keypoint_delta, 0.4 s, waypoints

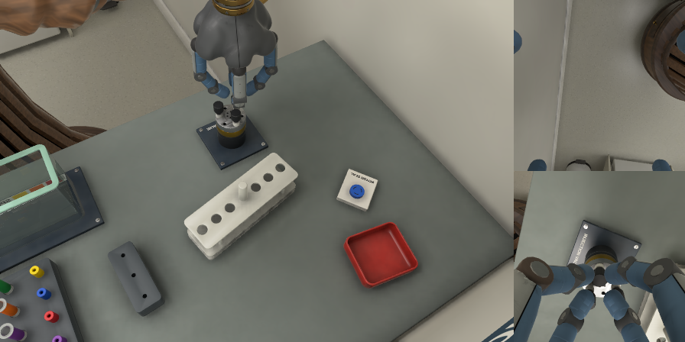R -26 555 496, 0 100 0, 14 0 -99, 22, tips 0 -21 179, 21 0 179, 0 21 179, -21 0 179. L -164 578 964, 0 100 0, -6 0 -100, 195, tips 0 110 179, 110 0 179, 0 -110 179, -110 0 179. Base. Camera 688, 2 86 50, 100 -2 0

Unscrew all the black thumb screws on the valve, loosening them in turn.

R499512500517499502485499494t500500501i500500500m500500500r501500500 L500500500500500500500500500 B500500500
